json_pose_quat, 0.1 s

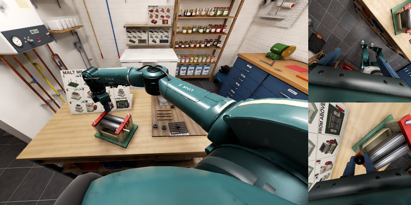R 596 -31 133, 0 0 -100, -98 -20 0, 26. L 298 271 368, 0 0 -100, 0 -100 0, 110. Base. Head -32 43. Camera 100 -44 562, 62 -39 -68, -53 -85 0
{"right": {"position": [0.596, -0.031, 0.133], "rotation": [0.001, 0.774, -0.633, 0.002], "gripper": 0.026}, "left": {"position": [0.298, 0.271, 0.368], "rotation": [0.001, -1.000, -0.001, 0.002], "gripper": 0.110}, "base": [0.000, 0.000, 0.000], "head": [-0.556, 0.749]}

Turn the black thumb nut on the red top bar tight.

{"right": {"position": [0.595, -0.031, 0.133], "rotation": [0.001, 0.610, -0.792, 0.002], "gripper": 0.000}, "head": [-0.553, 0.748]}
